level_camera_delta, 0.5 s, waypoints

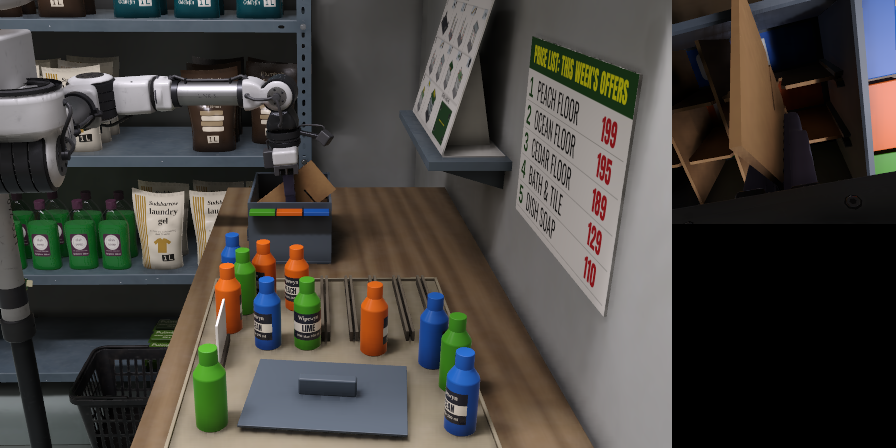R -89 468 1417, 8 100 2, 3 1 -100, 3. Base. Camera 587, 0 34 94, 100 -1 0

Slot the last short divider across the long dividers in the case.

R504505502500500501497 B500500500
